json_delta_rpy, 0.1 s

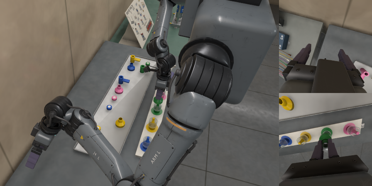R 160 -233 136, 1 0 -100, 0 -100 0, 20. L 502 298 221, 33 35 -88, 16 -94 -31, 94. Base. Camera 100 701 1010, 12 -72 -68, -96 -25 9

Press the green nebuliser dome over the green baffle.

{"right": {"grip": 0.00}}
